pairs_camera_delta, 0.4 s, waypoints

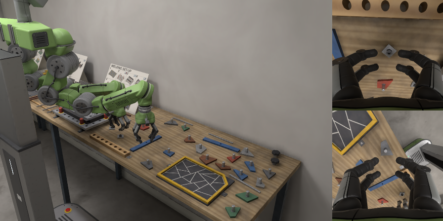R -101 137 1444, -1 91 41, -97 9 -22, 37, tips 19 -27 147, 18 27 147, -18 26 146, -18 -26 146. L -276 107 1733, 0 91 41, -74 -27 61, 40, tips 19 28 131, 18 -28 131, -18 -28 131, -18 28 131. Base. Camera 873, 0 -91 -41

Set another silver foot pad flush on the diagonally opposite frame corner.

R: position x=+0 y=+0 z=+0 rotation rx=+0.0 ry=+0.0 rz=+0.0 grip=-1 thumb thumb_x=+0 thumb_y=+1 thumb_z=+0 index index_x=+0 index_y=-1 index_z=+0 middle middle_x=+0 middle_y=-1 middle_z=+0 ring ring_x=+0 ring_y=+0 ring_z=+0 | L: position x=+2 y=+5 z=+5 rotation rx=+0.0 ry=+18.9 rz=+8.1 grip=-6 thumb thumb_x=+0 thumb_y=-3 thumb_z=+0 index index_x=+0 index_y=+1 index_z=+0 middle middle_x=+0 middle_y=+1 middle_z=+0 ring ring_x=+0 ring_y=-1 ring_z=+0 | base forward=+0 left=+0 turn_left=+0.0
